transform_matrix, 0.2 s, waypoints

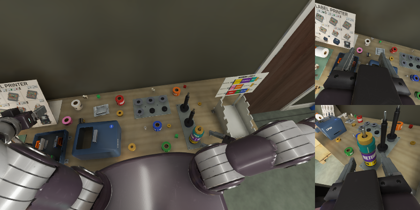R 235 -318 134, 65 64 -41, 70 -71 0, 74. L 384 430 377, 79 8 -61, 9 -100 0, 72. Base. Camera 8 -13 902, 53 -9 -85, -16 -99 0
right matrix: 0.287 0.701 0.653 0.235 0.286 -0.713 0.640 -0.318 0.914 0.003 -0.405 0.134; gripper: 0.074
left matrix: 0.610 0.093 0.787 0.384 0.053 -0.996 0.076 0.430 0.791 -0.005 -0.612 0.377; gripper: 0.072
base: 0.000 0.000 0.000

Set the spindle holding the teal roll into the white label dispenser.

right matrix: 0.291 0.699 0.653 0.235 0.287 -0.715 0.638 -0.317 0.913 0.002 -0.409 0.135
left matrix: 0.606 0.091 0.790 0.385 0.041 -0.996 0.083 0.431 0.794 -0.018 -0.607 0.377
base: 0.000 0.000 0.001
